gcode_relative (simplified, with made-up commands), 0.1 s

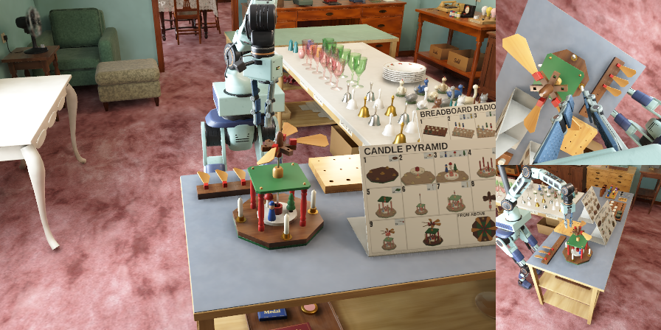R 607 -30 317, 0 -1 -100, -70 -72 0, 24. Base. Camera 1824 -276 794, -88 14 -45, 17 99 -2

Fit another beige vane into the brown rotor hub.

G91 G1 X-10.8 Y-8.4 Z-8.2 A0.2 B0.1 C-7.4 S24.1
